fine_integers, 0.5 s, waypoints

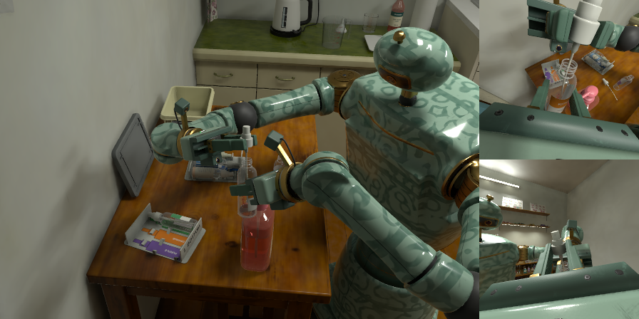R 575 11 1152, -50 79 36, 87 44 25, 25. L 587 34 1061, 32 -76 -56, -95 -25 -20, 37. Base. Camera 884 604 1618, -36 -71 -60, -90 44 1
57489,1140,115217,-4589,-11882,-11071,2474,58713,3449,106109,18636,-15996,11588,3660,0,0,0

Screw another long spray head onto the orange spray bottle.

57579,1336,114252,-4609,-11911,-11069,2053,58687,3445,106131,18630,-15997,11593,3306,-1,-5,1
